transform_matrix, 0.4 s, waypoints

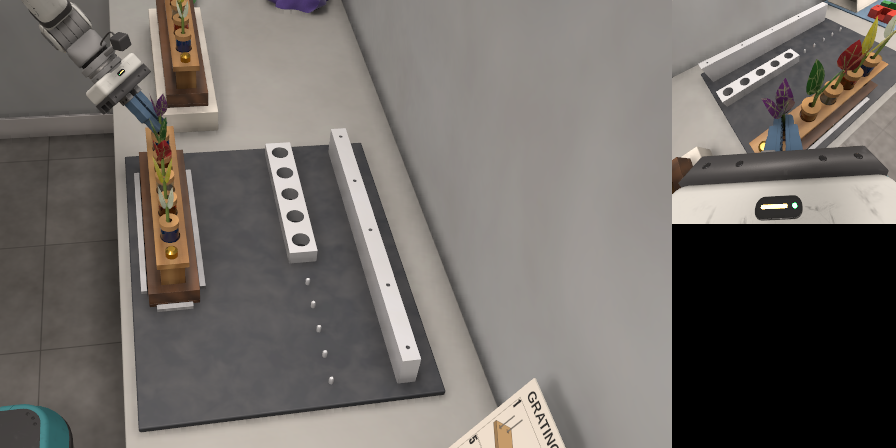R 500 241 164, 63 -44 -64, -57 -82 0, 4. Base. Camera 480 -999 1154, 21 68 -70, 98 -20 9
matrix: 0.526 -0.573 0.629 0.500 -0.366 -0.820 -0.441 0.241 0.768 0.002 -0.640 0.164; gripper: 0.004
base: 0.000 0.000 0.000

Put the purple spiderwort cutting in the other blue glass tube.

matrix: 0.533 -0.574 0.622 0.500 -0.359 -0.819 -0.448 0.242 0.766 0.016 -0.642 0.163; gripper: 0.018
base: -0.001 0.000 0.000
